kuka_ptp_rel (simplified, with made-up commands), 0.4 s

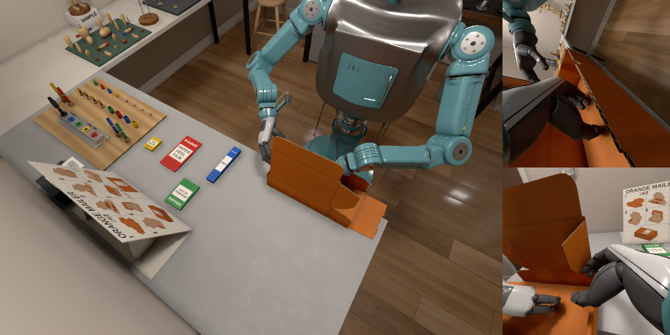R joints 30 38 -29 117 40 -52 69, 534 -112 117, 12 75 -65, 99 -16 0, 45, tips 15 17 125, 20 75 125, 4 77 125. L joints 47 23 -51 96 53 -57 -49, 526 19 19, 41 -5 -91, 1 100 -5, 45, tips 14 -16 125, 21 -76 126, 4 -77 125. Torso joints 239. Base. Camera 1018 117 853, -44 -33 -83, -54 84 -5

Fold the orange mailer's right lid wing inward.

R: PTP_REL {A1 -0.65, A2 -14.04, A3 -1.68, A4 0.74, A5 -25.70, A6 -11.15, A7 13.55}
R: GRIP(44.1)
L: PTP_REL {A1 0.00, A2 -0.02, A3 -0.01, A4 0.04, A5 -0.07, A6 -0.03, A7 0.06}
L: GRIP(44.5)
L: SET_thumb({thumb_x 1.4, thumb_y -0.6, thumb_z -0.5})
L: SET_index({index_x 0.3, index_y -1.1, index_z -0.4})
